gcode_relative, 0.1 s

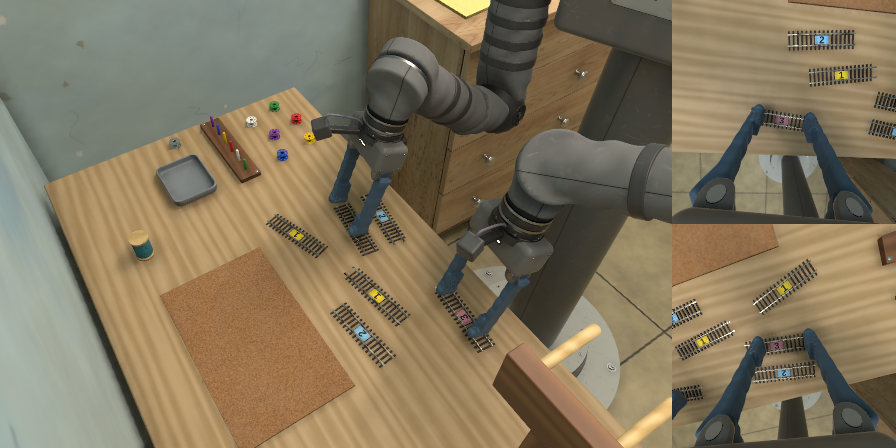R 418 -308 34, 27 -16 -95, -51 -86 0, 62. L 476 -71 37, 28 -14 -95, -47 -88 0, 62. Camera 923 34 732, -52 -38 -77, -58 82 -1

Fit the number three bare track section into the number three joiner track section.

G4 P0
